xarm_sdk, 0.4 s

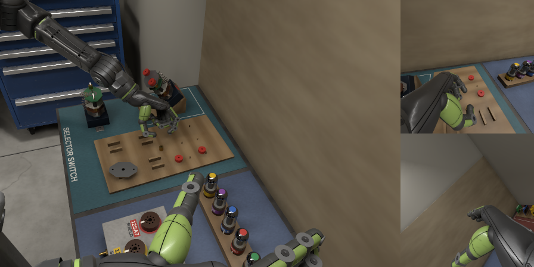R 448 -293 436, 82 55 -14, 57 -82 6, 96, tips 15 -12 123, 21 106 124, 4 106 125, -13 107 122, -28 104 102. L 515 189 62, 3 -61 -79, -100 -4 -1, 17, tips 17 -25 109, 17 -70 112, 6 -43 78, -10 -40 66, -21 -39 60. Base. Camera 328 -418 684, 32 65 -69, 92 -37 9
right.set_servo_cartesian([447.9, -292.5, 436.3, 157.7, -81.5, 56.5])
right.set_gripper_position(850)
right.move_thumb(14.9, -12.0, 123.1)
right.move_index(21.1, 105.6, 124.2)
right.move_middle(3.9, 106.3, 125.3)
right.move_ring(-12.5, 106.7, 121.6)
right.move_little(-28.2, 104.4, 102.2)
left.set_servo_cartesian([515.1, 189.4, 62.2, -179.6, -37.8, -87.7])
left.set_gripper_position(152)
left.move_thumb(17.4, -24.8, 109.1)
left.move_index(16.9, -70.4, 112.0)
left.move_middle(5.8, -43.5, 77.6)
left.move_ring(-10.1, -39.9, 66.4)
left.move_little(-21.4, -39.2, 59.7)
base.move(0.0, 0.0, 0.0)

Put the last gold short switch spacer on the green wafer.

right.set_servo_cartesian([447.8, -292.6, 436.3, 157.5, -81.5, 56.7])
left.set_servo_cartesian([515.1, 189.5, 62.1, -179.6, -37.8, -87.7])
left.set_gripper_position(850)
left.move_thumb(16.3, 10.1, 123.4)
left.move_index(22.5, -103.9, 124.9)
left.move_middle(7.8, -102.1, 125.7)
left.move_ring(-10.2, -39.9, 66.3)
left.move_little(-21.2, -39.2, 59.5)
base.move(0.0, 0.1, 0.0)
